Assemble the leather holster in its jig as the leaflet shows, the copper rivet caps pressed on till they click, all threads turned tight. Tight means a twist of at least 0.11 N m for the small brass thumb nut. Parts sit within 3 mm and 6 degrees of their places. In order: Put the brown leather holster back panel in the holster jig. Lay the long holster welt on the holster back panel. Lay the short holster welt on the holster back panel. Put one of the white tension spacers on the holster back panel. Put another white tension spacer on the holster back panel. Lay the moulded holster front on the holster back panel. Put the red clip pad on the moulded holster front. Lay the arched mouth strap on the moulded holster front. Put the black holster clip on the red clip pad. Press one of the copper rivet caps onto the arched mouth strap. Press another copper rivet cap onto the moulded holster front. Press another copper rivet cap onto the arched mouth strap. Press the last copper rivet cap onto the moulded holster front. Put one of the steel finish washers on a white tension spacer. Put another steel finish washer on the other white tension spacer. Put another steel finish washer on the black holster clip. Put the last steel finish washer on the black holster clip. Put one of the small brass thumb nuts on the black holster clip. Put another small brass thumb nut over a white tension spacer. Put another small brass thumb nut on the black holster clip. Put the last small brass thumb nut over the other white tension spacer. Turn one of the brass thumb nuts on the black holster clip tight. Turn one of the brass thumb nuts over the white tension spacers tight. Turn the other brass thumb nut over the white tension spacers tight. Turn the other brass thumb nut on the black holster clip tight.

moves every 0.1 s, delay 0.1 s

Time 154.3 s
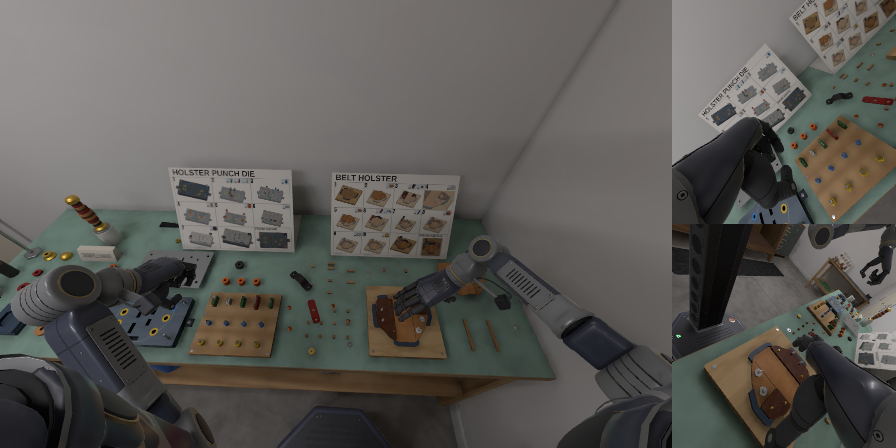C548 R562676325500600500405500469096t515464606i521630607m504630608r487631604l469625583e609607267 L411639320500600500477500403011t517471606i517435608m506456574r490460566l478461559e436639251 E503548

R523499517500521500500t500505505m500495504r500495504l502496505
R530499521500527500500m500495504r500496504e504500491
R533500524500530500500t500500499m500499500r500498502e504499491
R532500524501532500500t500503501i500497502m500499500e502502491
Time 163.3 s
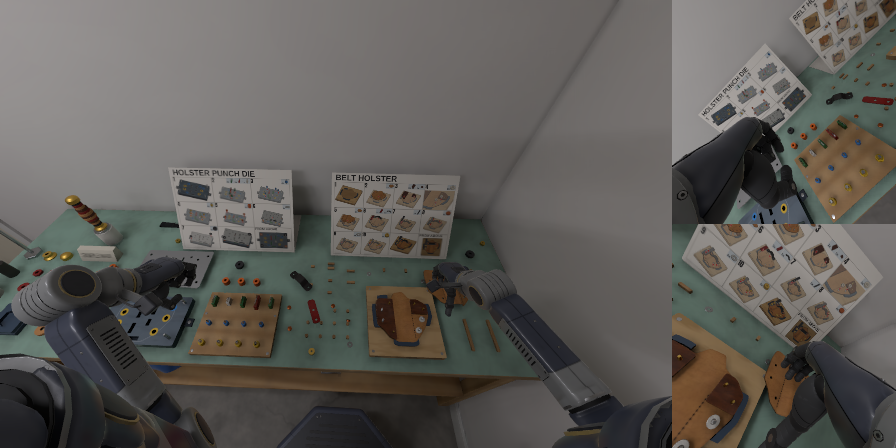C548 R576676342501600499502501600093t515469612i521585625m504570625r487575622l472573609e603620243 L411639320500600500477500403011t517471606i517435608m506456574r490460566l478461559e436639251 E503548

Ri500495500m500495500r500495500l500495500
Ri500495500m499495500r500495500l500495500
Ri500495500m499495500r500495500l500495500
Ri500495500m500495500r500495500l500495500
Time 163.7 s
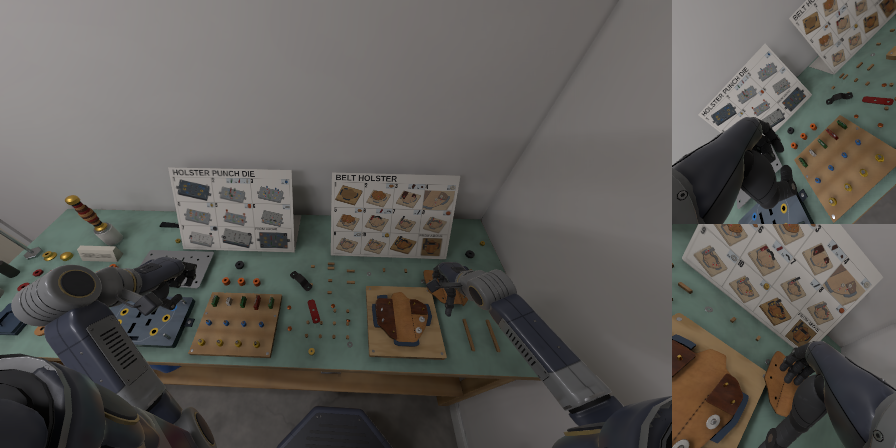C548 R576676342501600499502501600087t515469612i521578626m504564626r487568622l472567609e603620243 L411639320500600500477500403011t517471606i517435608m506456574r490460566l478461559e436639251 E503548

Ri500495500m500494500r500495500l500495500
Ri500495500m500494500r500495500l500495500
Ri500495500m500494500r500495500l500495500
Ri500494500m500494500r500495500l500495500
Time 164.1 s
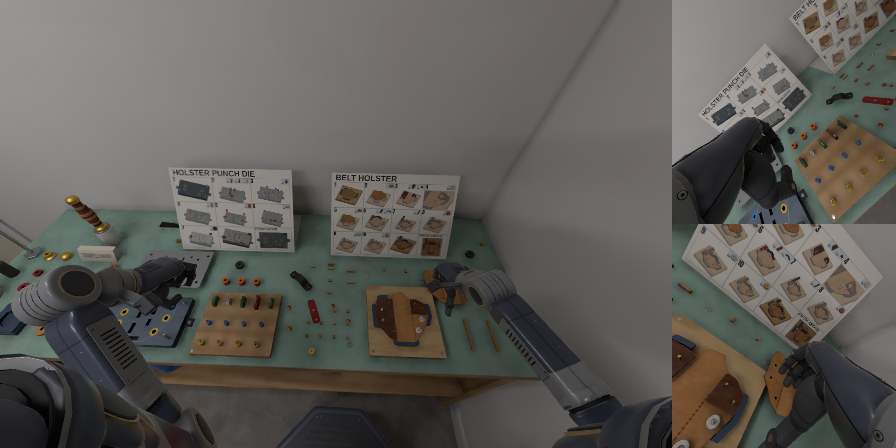C548 R576676342501600499502501600080t515469612i521572626m504557626r487562622l472560609e603620243 L411639320500600500477500403011t517471606i517435608m506456574r490460566l478461559e436639251 E503548

Ri500494500r500495500l500495500
Ri500494500r500494500l501496500
Ri500494500r500494500
Ri500494500
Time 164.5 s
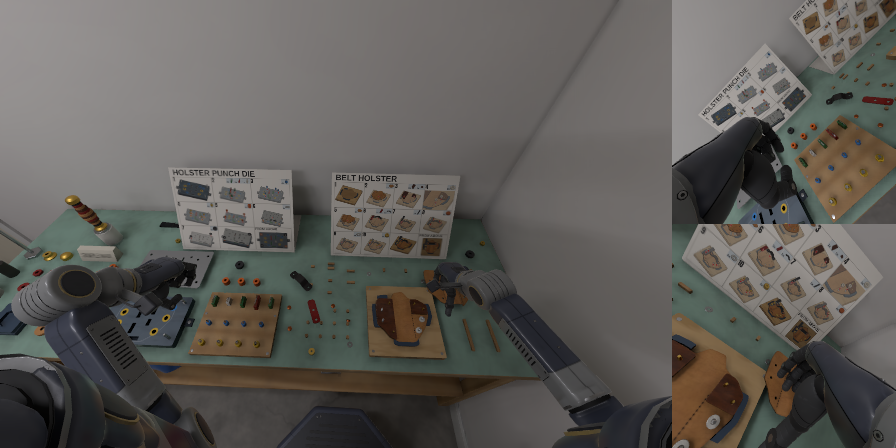C548 R576676342501600499502501600074t515469612i521565626m504551626r487555622l472554609e603620243 L411639320500600500477500403011t517471606i517435608m506456574r490460566l478461559e436639251 E503548

Ri500494500
Ri500494500
Ri500494500
Ri500494500
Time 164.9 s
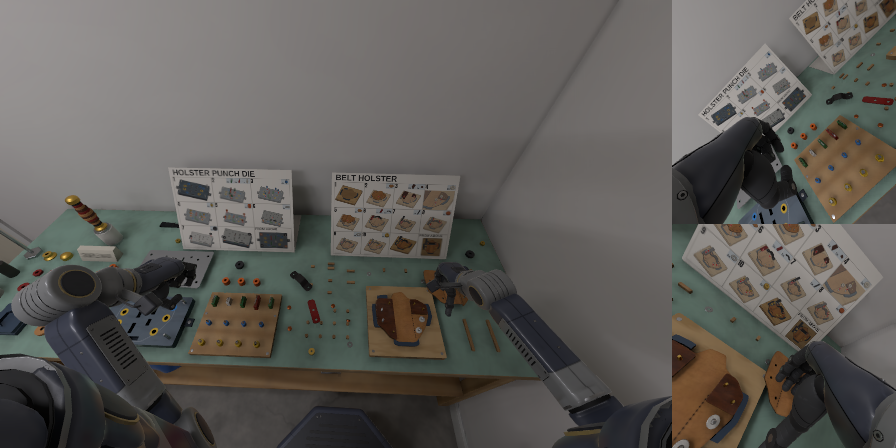C548 R576676342501600499502501600070t515469612i521557626m504551626r487551622l473553609e603620243 L411639320500600500477500403011t517471606i517435608m506456574r490460566l478461559e436639251 E503548

Rt500503502i500497499m500498499
Rt500508505i500496498m500497499
Rt500505503i500498500m501500500
Rt500504502m500501501
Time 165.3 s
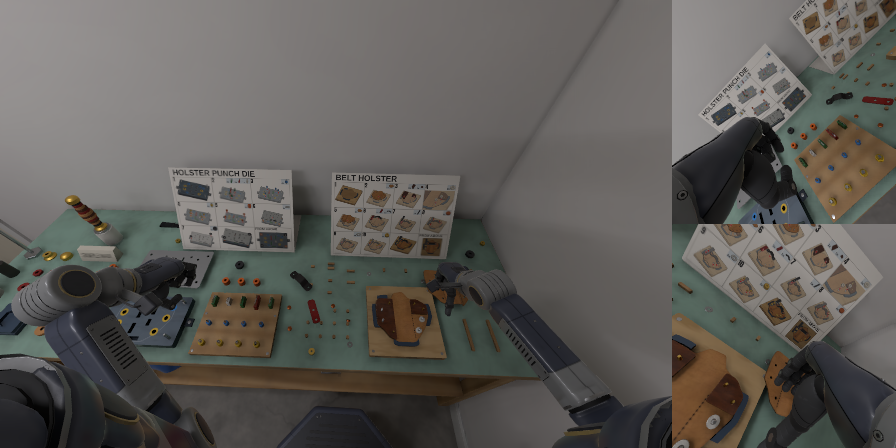C548 R576676342501600499502501600063t515472614i521551625m504549625r487551622l473553609e603620243 L411639320500600500477500403011t517471606i517435608m506456574r490460566l478461559e436639251 E503548

Rt500503501m500501500
Rt500503502
hold
hold
hold
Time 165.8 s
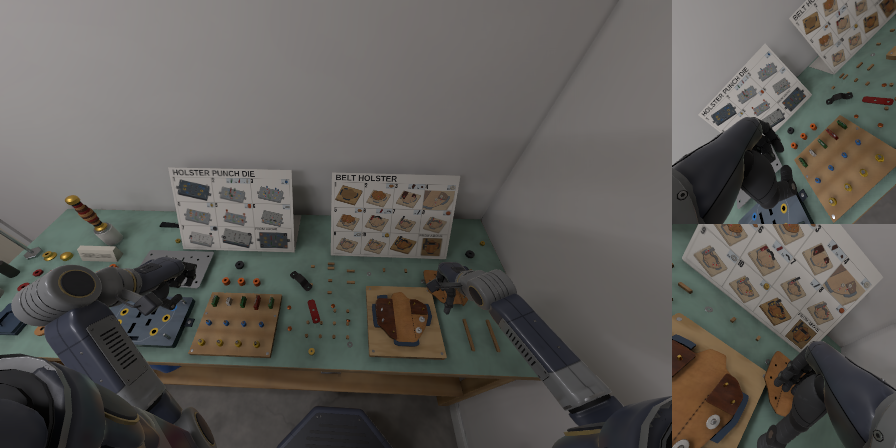C548 R576676342501600499502501600057t515478618i521550626m504550625r487551622l473553609e603620243 L411639320500600500477500403011t517471606i517435608m506456574r490460566l478461559e436639251 E503548

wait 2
Rt500501500i500497499m500499500
Rt500499499i501500500m500501500
Rt500501500
Rt500499500m500501500
Ri500502500
hold
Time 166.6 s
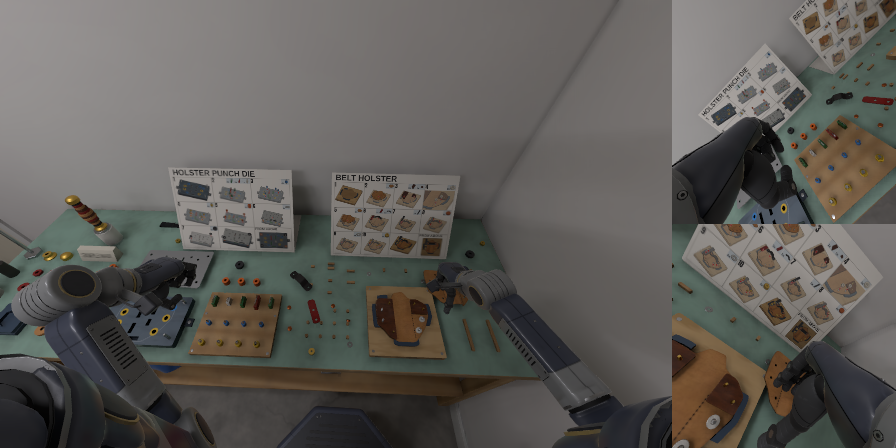C548 R576676342501600499502501600056t515478617i521548625m504551625r487551622l473553609e603620243 L411639320500600500477500403011t517471606i517435608m506456574r490460566l478461559e436639251 E503548

hold
Rt500499498i500501500m500499500
Rt500504500i500499499m500497499
Rt500509503i500497498m500496498
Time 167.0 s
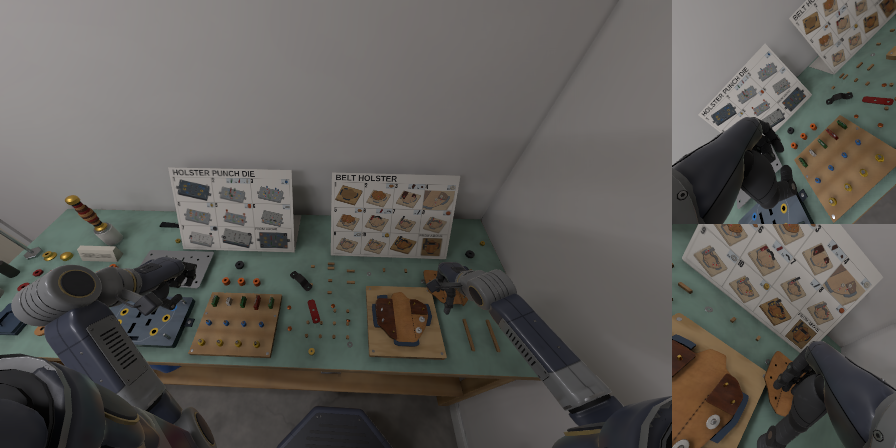C548 R576676342501600499502501600055t515477617i520544623m504550625r487551622l473553609e603620243 L411639320500600500477500403011t517471606i517435608m506456574r490460566l478461559e436639251 E503548

Rt500500501i501507502m500501500
Rt500499501
hold
Rt500499499m500501501
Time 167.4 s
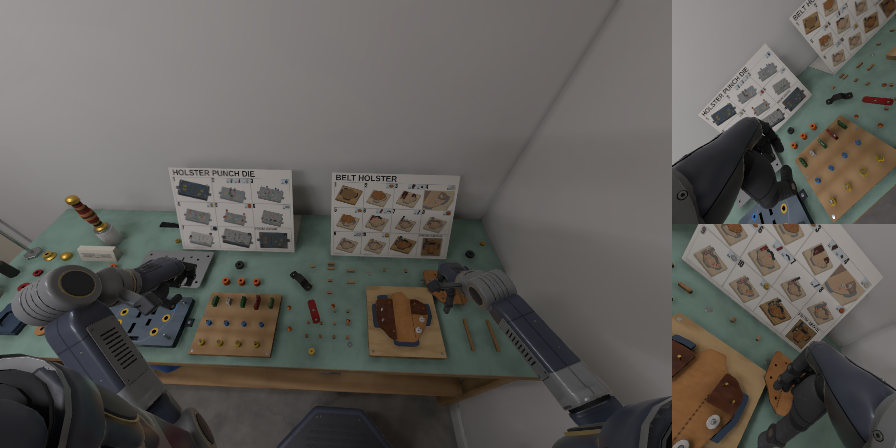C548 R576676342501600499502501600052t515480619i521545624m504550624r487551622l473553609e603620243 L411639320500600500477500403011t517471606i517435608m506456574r490460566l478461559e436639251 E503548

Rt500498499
hold
Rt500499500
hold
Rt500499499
hold
Rt500500499
Rt500499500
Rt500500501
Rt500501501
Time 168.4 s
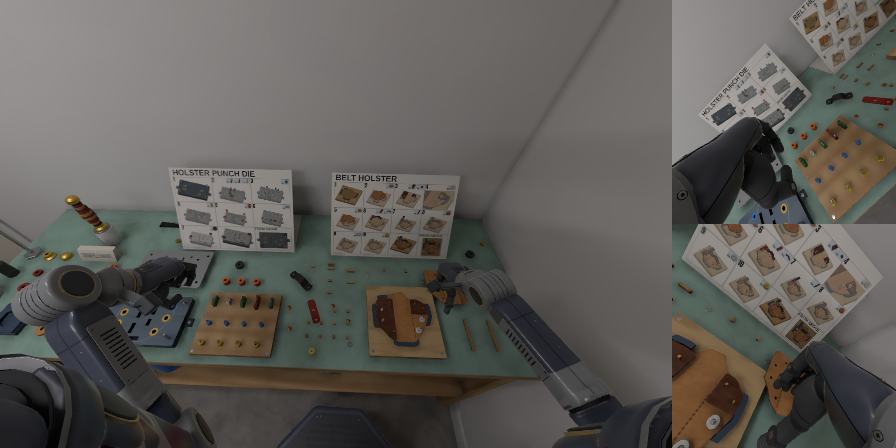C548 R576676342501600499502501600056t515477617i521546624m504551625r487551622l473553609e603620243 L411639320500600500477500403011t517471606i517435608m506456574r490460566l478461559e436639251 E503548

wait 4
Rt500499500i500503501m500499500
Rt500501500i500501500m500498499
Rt500507502i500498499m500497498
Rt500509502i500498498m500497498
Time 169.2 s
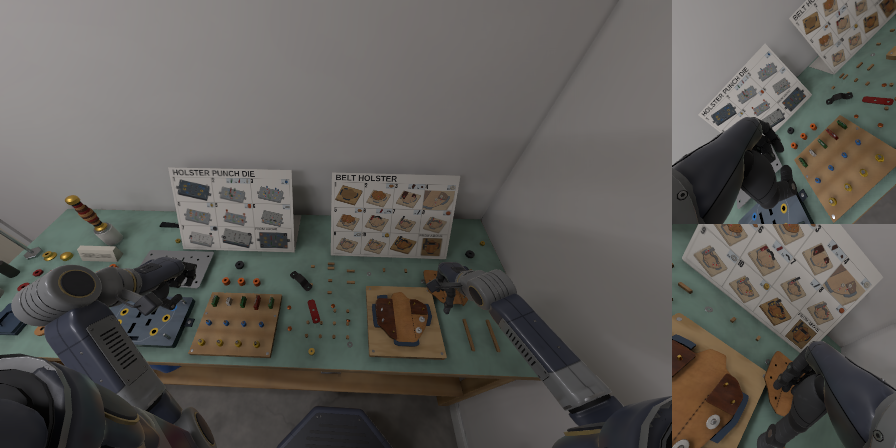C548 R576676342501600499502501600052t515479618i520544623m504549625r487551622l473553609e603620243 L411639320500600500477500403011t517471606i517435608m506456574r490460566l478461559e436639251 E503548

Rt500507502
hold
hold
hold
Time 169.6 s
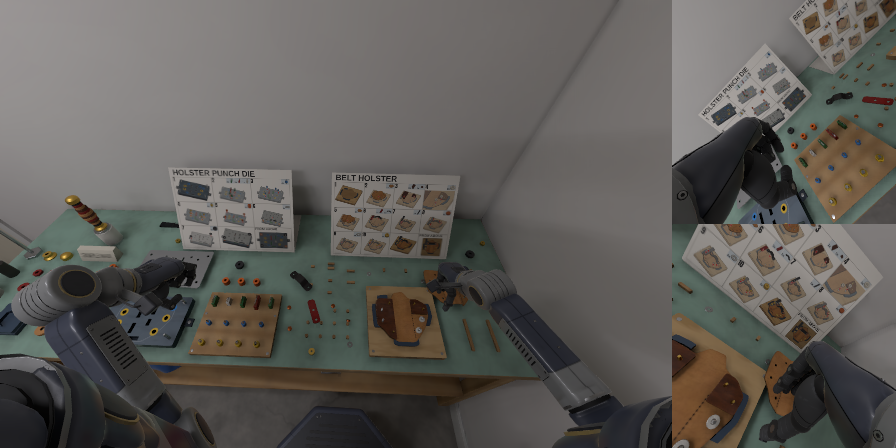C548 R576676342501600499502501600040t515487620i520539621m504547623r487551622l473553609e603620243 L411639320500600500477500403011t517471606i517435608m506456574r490460566l478461559e436639251 E503548

hold
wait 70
R509499504i500505502m500501501r500501500l499501500
R519499511501499500500t500495499i502527507m499520505r498518503l495517502
R526499516501498501500t500487495i502555505m499553502r498551499l494545496
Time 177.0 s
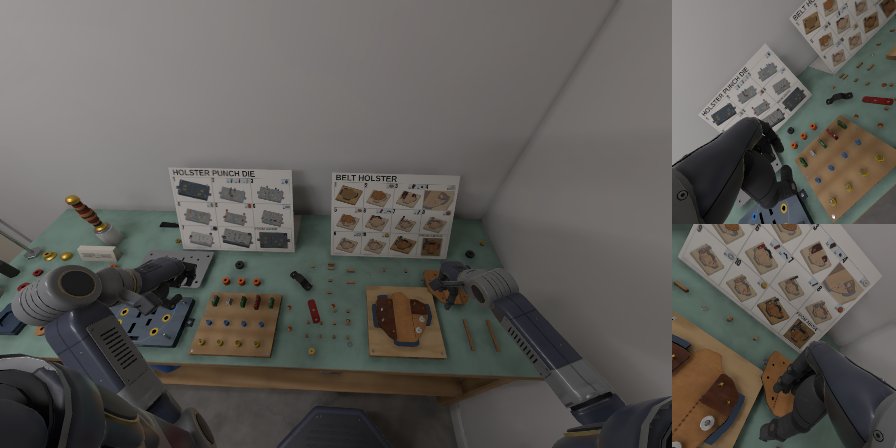C548 R579676344501600499502501600042t515487621i520541622m504548624r487552622l472554609e604619243 L411639320500600500477500403011t517471606i517435608m506456574r490460566l478461559e436639251 E503548

R529499518501498501500t500483492i501576490m500566492r499564490l498557485
R526499515t500487492m501553485r501552485l501545480
R519499511501499500500i499531486r502526488l501523485
R510498505t500498498i500512492m501512493r502510494l503508492
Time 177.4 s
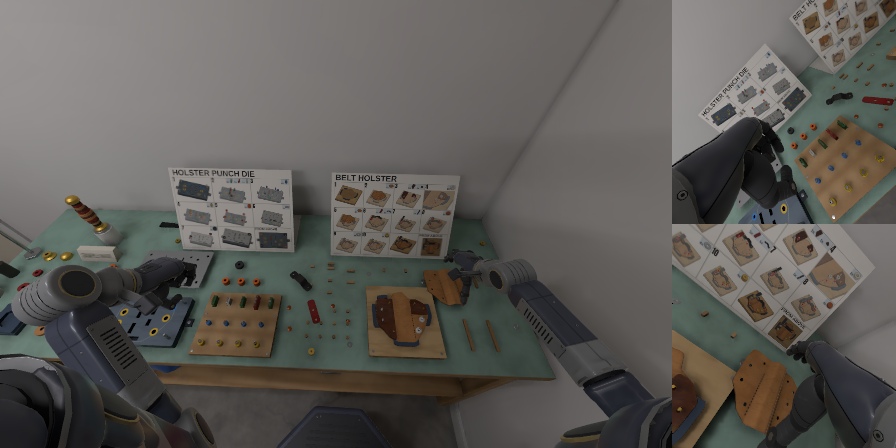C548 R590676351500600500499500600096t515470612i521617617m503618617r486620613l468614595e608614249 L411639320500600500477500403011t517471606i517435608m506456574r490460566l478461559e436639250 E503548

Rl503505495
R500499499i500502498l502503497
hold
hold
R501510499500500506500
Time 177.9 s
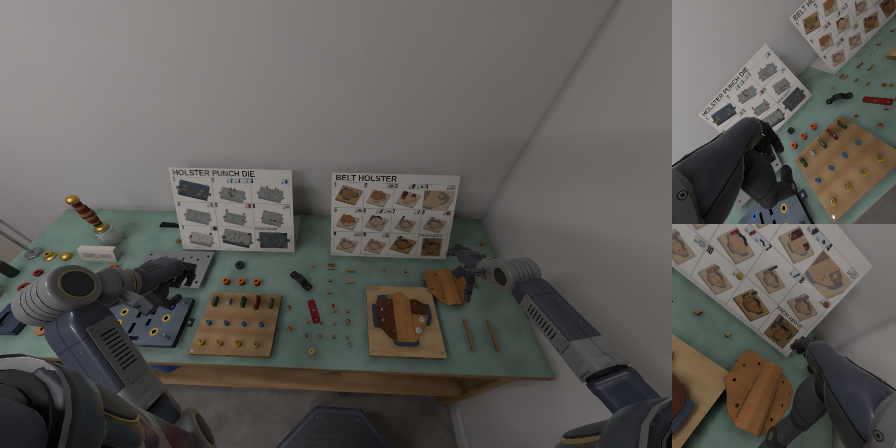C548 R592675352500600500499500600096t515469611i521624612m504625613r488625610l471621588e609613250 L411639320500600500477500403011t517471606i517435608m506456574r490460566l478461559e436639251 E503548

R502520498500500510500e500500502
R502524498500500508500
R501524499500500505500
R499520499500500503500
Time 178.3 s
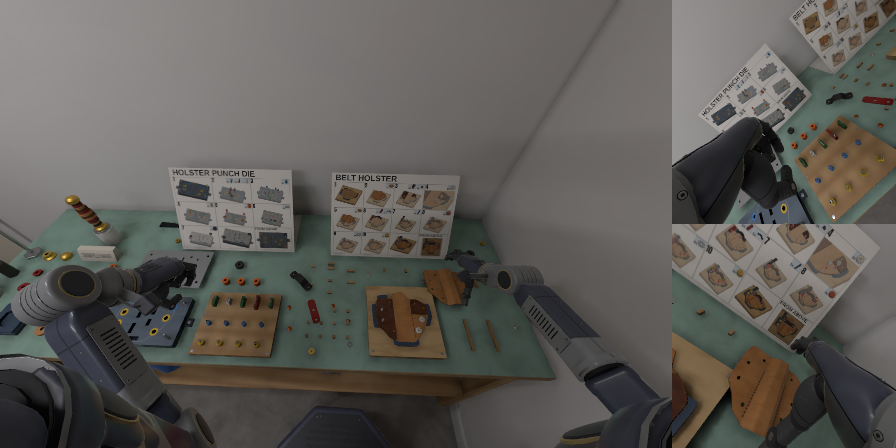C548 R592683352490600500499500600096t515469611i521624612m504625613r488626610l471621588e609613251 L411639320500600500477500403011t517471606i517435608m506456574r490460566l478461559e436639251 E503548

R499515499
R500510499
R500507499
R499503499
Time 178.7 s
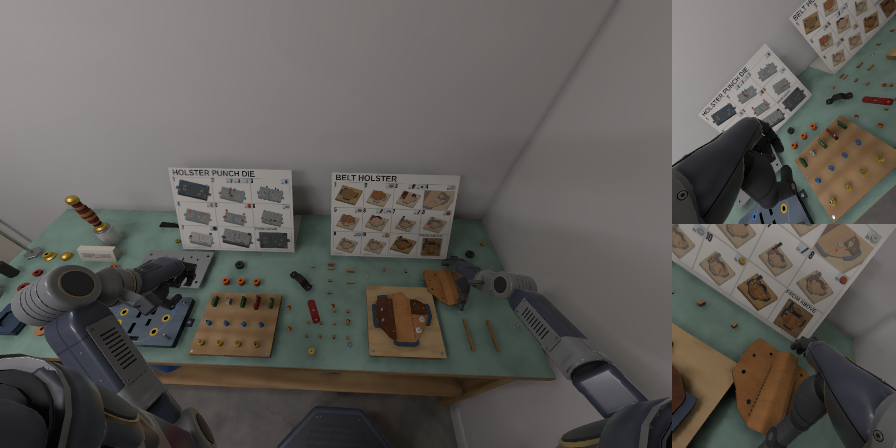C548 R592690352487599499499500600096t515469611i521624612m504625613r488626610l471621588e606616252 L411639320500600500477500403011t517471606i517435608m506456574r490460566l478461559e436639250 E503548

hold
hold
Rt500503502i500495503m500496503r500495504l501496504
Rt500504503i500494504m500495504r500494504l501495505
Rt500504503i500495504m500495504r500494504
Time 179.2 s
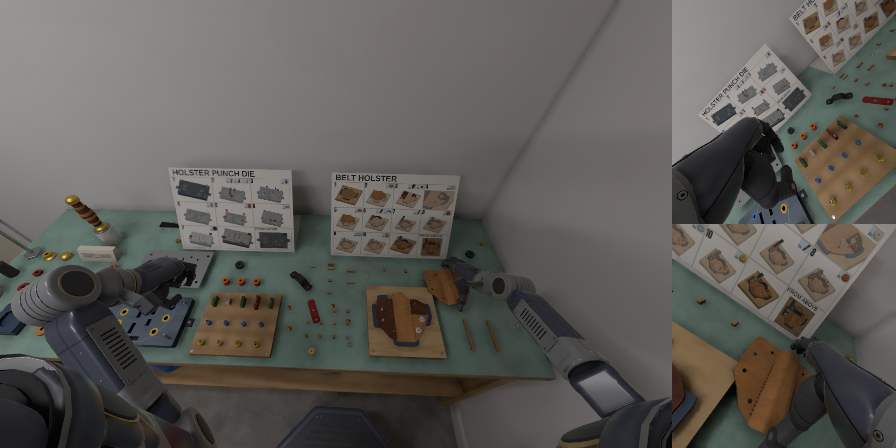C548 R592691352487599500499500600096t515469612i521623613m504624613r488625610l471620590e606616252 L411639320500600500477500403011t517471606i517435608m506456574r490460566l478461559e436639251 E503548

Rt500503502i500497503m500495504r500494504l500496504
Ri500496503m500495503r500495503l500495504
Rt500502501i500494504m500495504r500495503l500495504
Rt500503502i500499500m500495503r500495503l500495504
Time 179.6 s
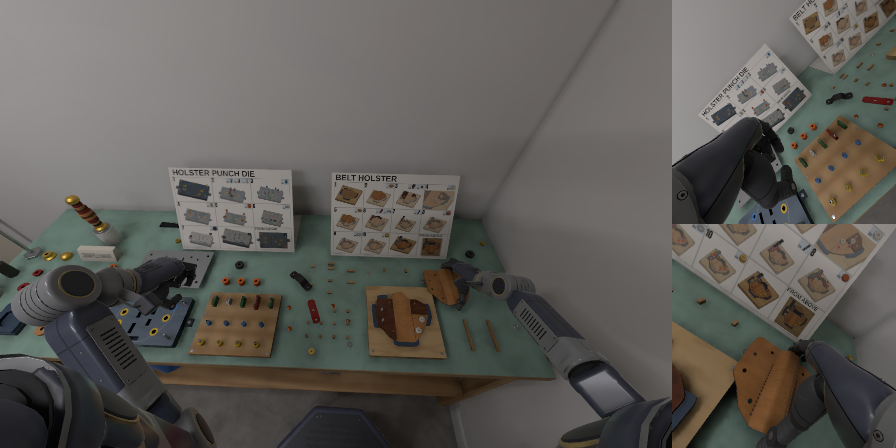C548 R592691352487599500499500600096t515474615i521618617m504617619r488616616l472614596e606616252 L411639320500600500477500403011t517471606i517435608m506456574r490460566l478461559e436639251 E503548

Rt500500501m500495503l500495504
Ri500498501m500499500r500496503
Rt500505502i500494503m500499500
Rt500511504i500492504m500498500
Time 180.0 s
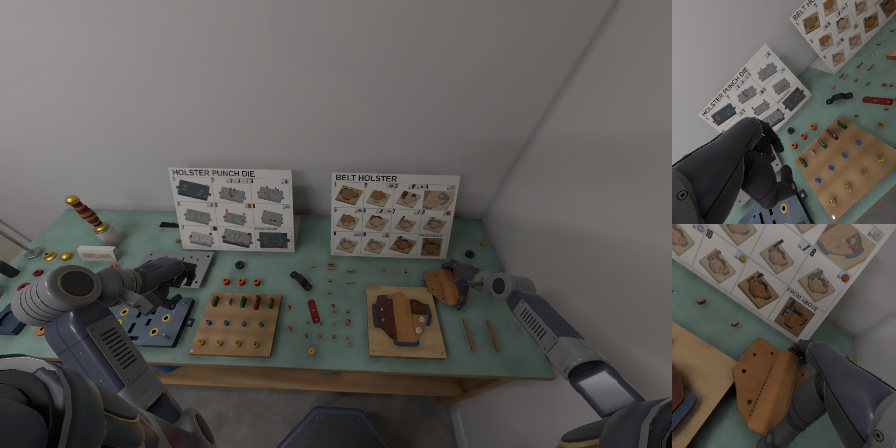C548 R592691352487599500499500600096t515474616i521617617m504614621r488611619l472607600e606616252 L411639320500600500477500403011t517471606i517435608m506456574r490460566l478461559e436639251 E503548

Rt500513505i500491504m500496501
Ri499490504m500495501r500498500
Rt499510503i499489504
hold
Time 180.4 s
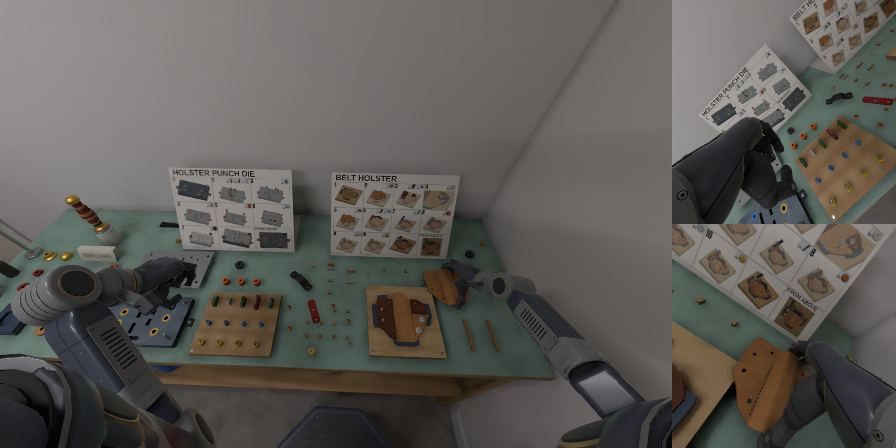C548 R592691352487599500499500600096t515478618i521616618m504614621r488610620l472607601e606616252 L411639320500600500477500403011t517471606i517435608m506456574r490460566l478461559e436639251 E503548

Rm500494501
hold
R500496499t499507502i500488505
R500493499
R500491500
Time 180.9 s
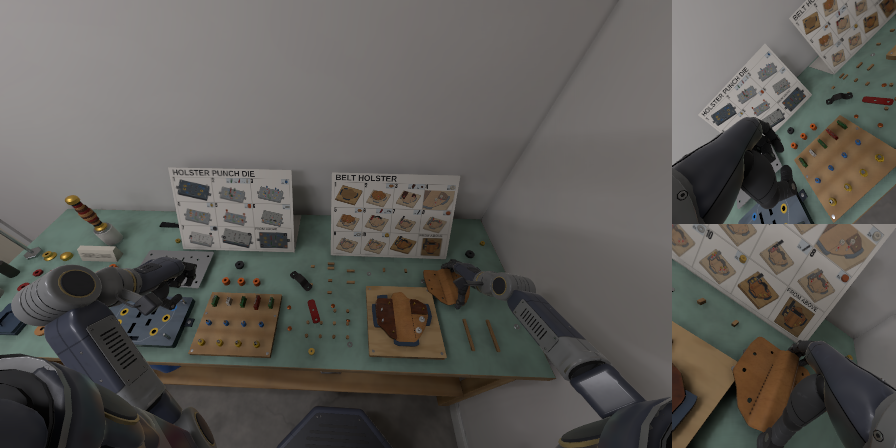C548 R592691352487599500499500600096t516479618i521617618m504615621r487609620l472607601e606616252 L411639320500600500477500403011t517471606i517435608m506456574r490460566l478461559e436639251 E503548

R499489499
R500482499e507493498
R500475499t497506502i499487505m500493502e509490498
R500472499e508490497
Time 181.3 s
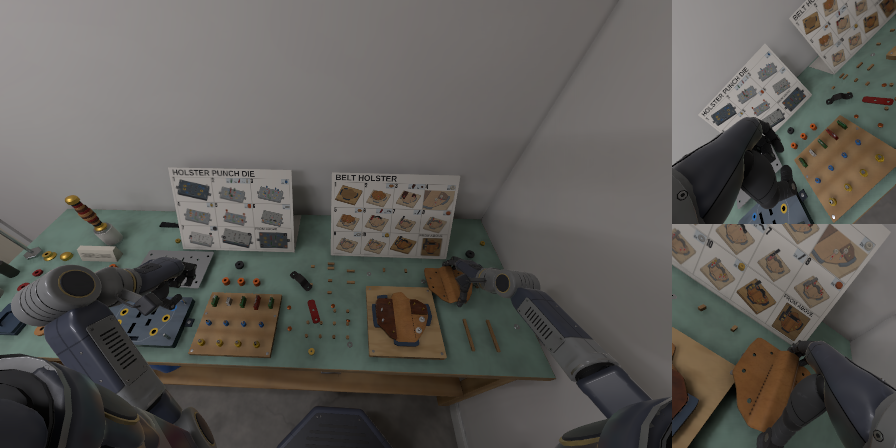C548 R592685352487599500499500600096t516479618i522617618m504615621r487609620l472607601e608614251 L411639320500600500477500403011t517471606i517435608m506456574r490460566l478461559e436639251 E503548

R499474499e507492498
R499484499e504495499
Re501498501
hold
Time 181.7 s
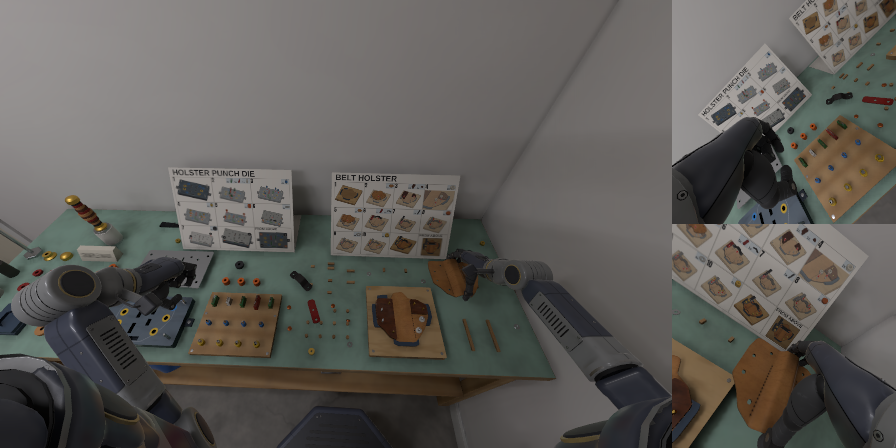C548 R592676352488599500499500600096t515478618i521616618m504614621r487609620l472607601e611611250 L411639320500600500477500403011t517471606i517435608m506456574r490460566l478461559e436639251 E503548

hold
R486499496500500498500
R471499492500501496500
R459499488501501495500t499506502r502500500
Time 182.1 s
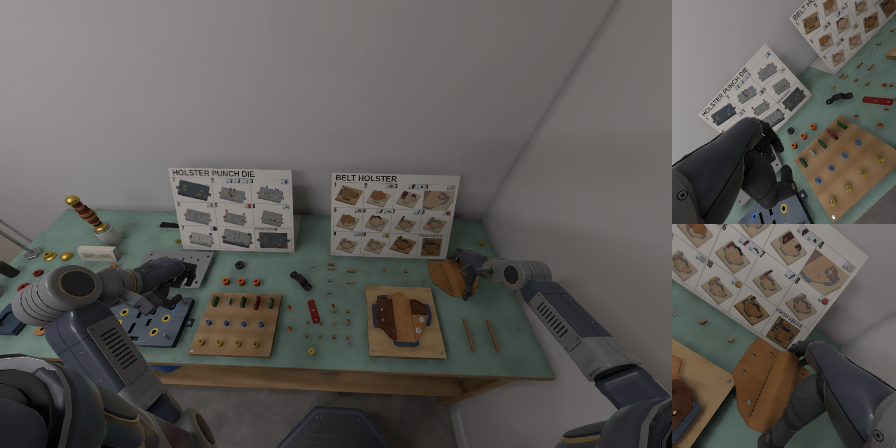C548 R590676351489599499499500600096t514478618i521616618m504614621r487609620l472607601e610612249 L411639320500600500477500403011t517471606i517435608m506456574r490460566l478461559e436639250 E503548

R452499485501501495500
R452499479e481520489
R456500472500501499500e482518483
R461500466e481516477
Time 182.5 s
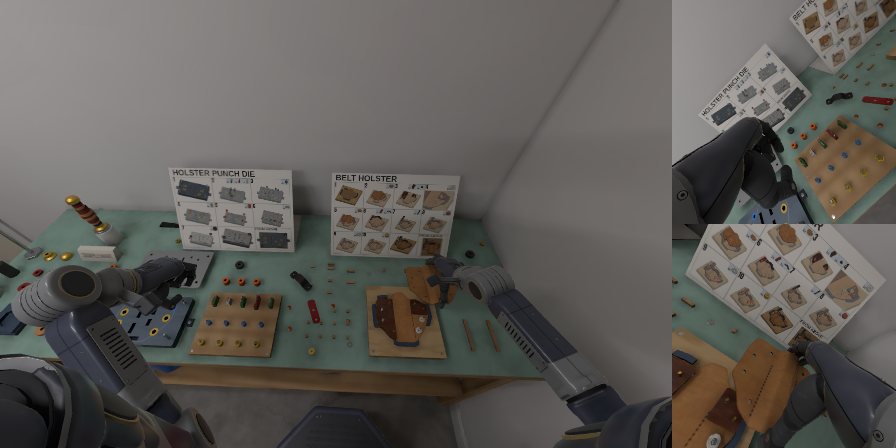C548 R571676344495600501501499600096t515478618i521616618m505614621r488609620l472607601e603620245 L411639320500600500477500403011t517471606i517435608m506456574r490460566l478461559e436639250 E503548

R464499463500501500500e482512474
R466500466e488507479
R469503471499501500500t500506502i499487505m499493502e501498492
R480510481e509493502
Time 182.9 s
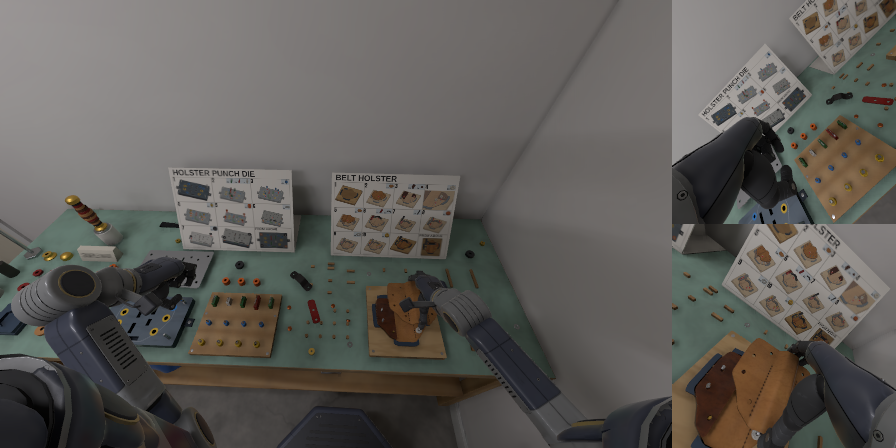C548 R554675330495600502503499600096t515478618i521616618m505614621r488609620l472607601e595625234 L411639320500600500477500403011t517471606i517435608m506456574r490460566l478461559e436639251 E503548

R490515491e510494506
R497511496e506497504
Re503498501
R500500498
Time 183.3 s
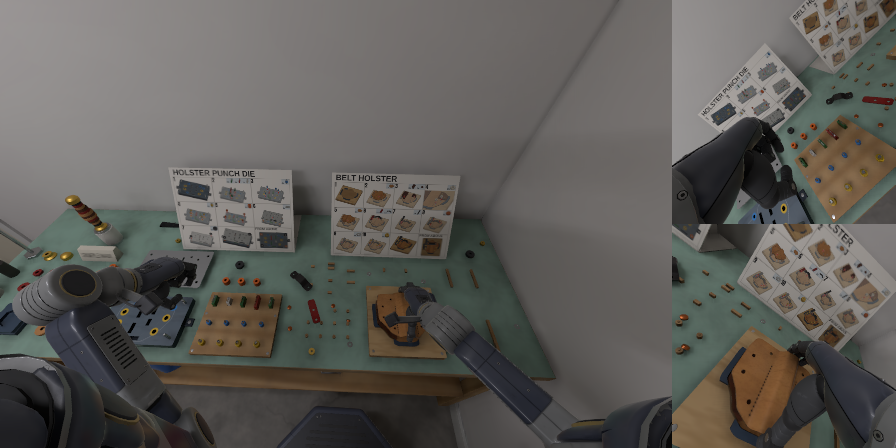C548 R548680324495600500503500600096t516478618i521616619m504614622r488609620l472607601e598623235 L411640320501600500476500403011t517471606i517435608m506456574r490460566l478461559e436639251 E503548

hold
hold
hold
hold
hold
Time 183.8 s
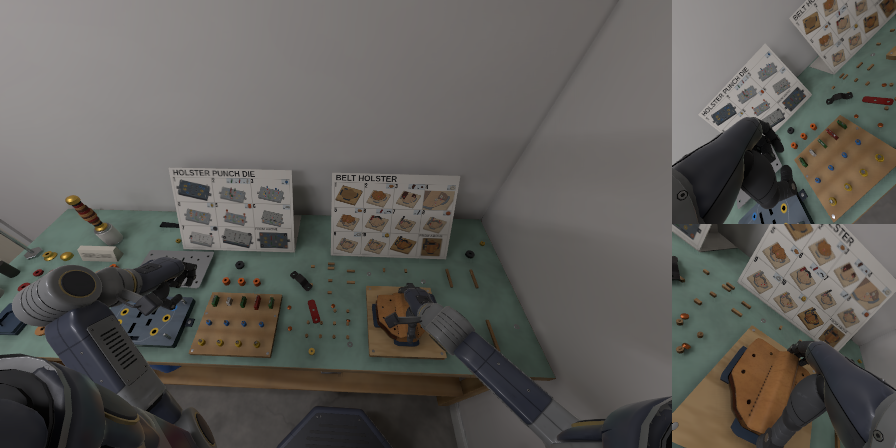C548 R548681324495600500503500600096t516478618i521616619m504614622r488609620l472607601e599623235 L411640320500600500477500403011t517471606i517435608m506456574r490460566l478461559e436639251 E503548

hold
R500500500
R501501500m500494501r500500501
R500501499500500501500
R500502499
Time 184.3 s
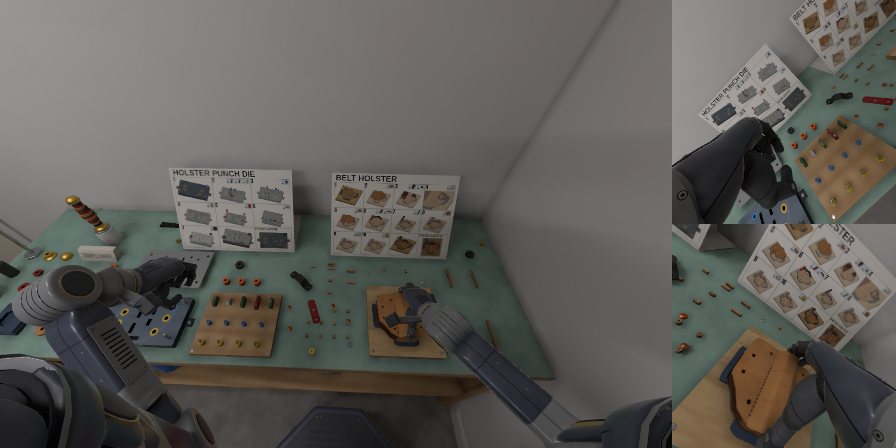C548 R549681325495600500503500600096t516478618i521616619m504614622r488609621l472607601e599623236 L411640320500600500477500403011t517471606i517435608m506456574r490460566l478461559e436639251 E503548

R500504499
R500505499
R500505499
R500505499
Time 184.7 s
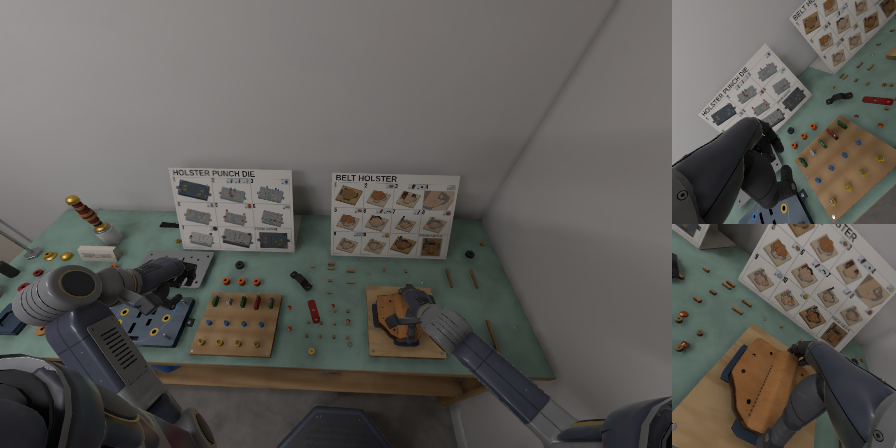C548 R549683325494600500503500600096t516478618i521616619m504614622r488609621l472607601e598623235 L411640320500600500477500403011t517471606i517435608m506456574r490460566l478461559e436639251 E503548

R500505499
R500506499
R500506499
Rt498507502i499486505r501501499
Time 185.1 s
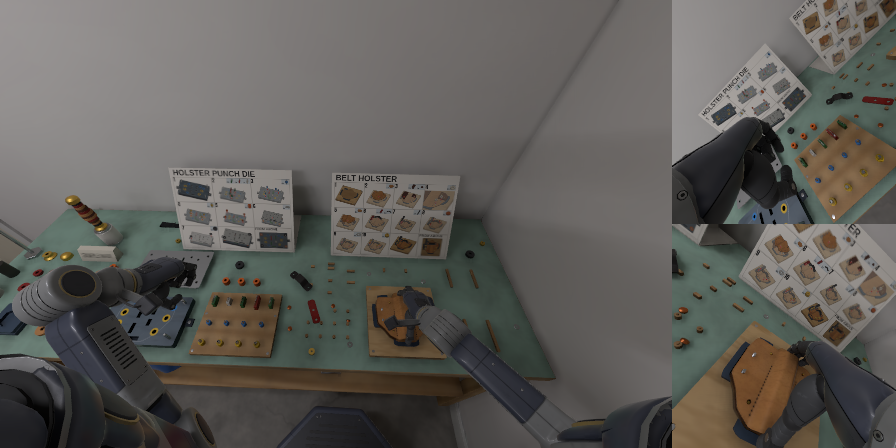C548 R548686325494600500503500600096t516478618i521616619m504614622r488609621l472607601e598624235 L411640320500600500477500403011t517471606i517435608m506456574r490460566l478461559e436639251 E503548

hold
hold
Rt499504502i499493503m500497501 L512506502500509500500t500507501i499494499
Rt501500500i500500501m500500501r500500501 L525514505500519500500
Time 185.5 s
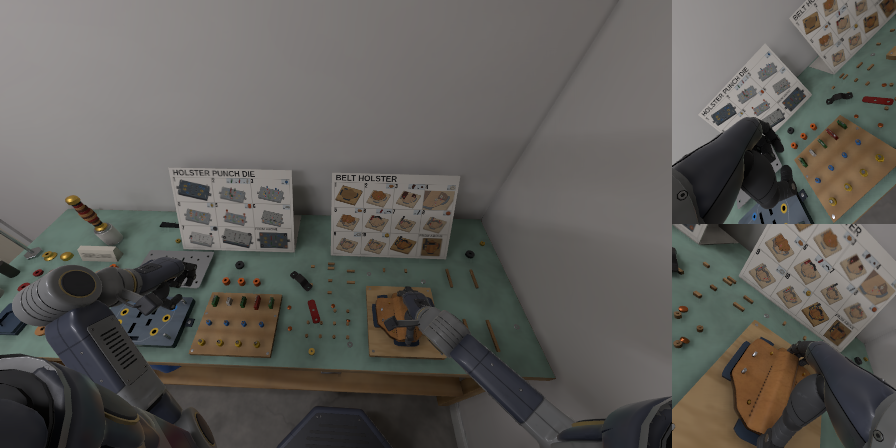C548 R548686325494600500503500600096t515478618i521615619m504614622r488609620l472607601e598624235 L412640320500600500475500403011t517472606i517434608m506456574r490460566l478461559e436639251 E503548

Rt500499499i500501499m500502499r500501500l500502499 L533519506500524501500t500505500
R501499499t502497498i500502498m500502498r500503498l500503498 L537521507500525501500i500498500
R500493499t500496498i500503497m500503497r500504497l500504497 L541522509500526500500
R500486499500500499500t500495496i500505495m500506494r500511493l500509492 L544524510500526499500
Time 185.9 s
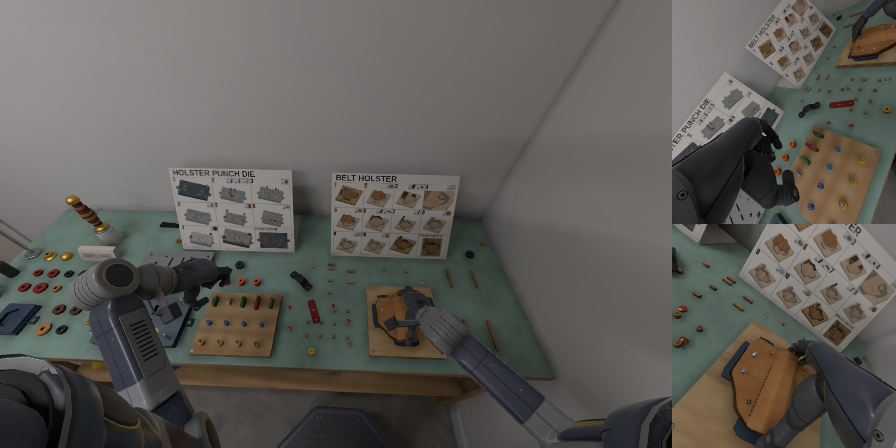C548 R549686325494600500503500600096t516475616i521618617m504616620r488611619l472608600e598624235 L427649324499600500441499419020t517478607i517428607m506456574r490460566l478461559e439639249 E503548

R500477498500500497500t497498498i500503498m500505496r500508495 L544525510500524499500
R503470496500499495500t499500499r500507495l500506495 L544525510501521500500
R513465490500496496500i500499500 L545525510501518500500
R524462484500493498500l499504496 L545525509500516500500
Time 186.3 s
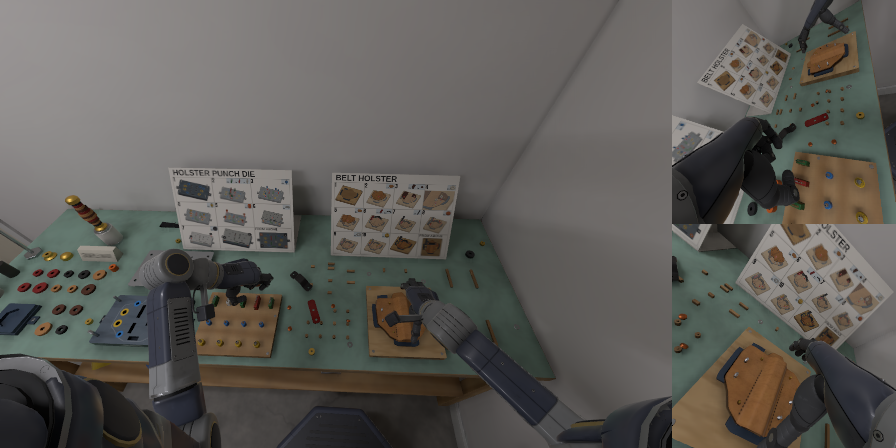C548 R550675323499600500502500600096t515472614i522622614m504622616r488621613l472615594e600623236 L447660329499600500417499445020t517478607i517428607m506456574r490460566l478461559e440639250 E503548

R532462484500492500500 L545524508501513500500
R536464486500492501500 L545525506501510499500
R538466491500492500500 L544525504501508499500
R540468495499492500500 L542523503501506499500
